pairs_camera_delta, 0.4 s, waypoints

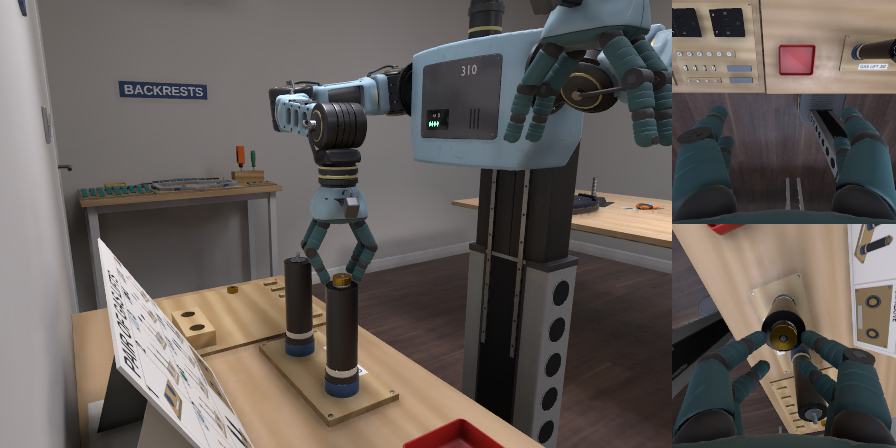R 4 72 699, 1 98 21, -97 5 -22, 34, tips 18 -25 131, 19 25 131, -19 24 131, -19 -24 131. L 242 -92 438, 1 98 21, -51 -18 84, 112, tips 19 66 131, 19 -66 131, -19 -66 131, -19 66 131. Base. Camera 416, 0 -98 -21

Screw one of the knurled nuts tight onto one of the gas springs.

R: position x=-14 y=+2 z=-13 rotation rx=-0.1 ry=-60.4 rz=-13.1 grip=-1 thumb thumb_x=+0 thumb_y=+0 thumb_z=+0 index index_x=+0 index_y=+0 index_z=+0 middle middle_x=+0 middle_y=+0 middle_z=+0 ring ring_x=+0 ring_y=+0 ring_z=+0 | L: position x=+0 y=+0 z=+0 | base forward=+0 left=+0 turn_left=+0.0
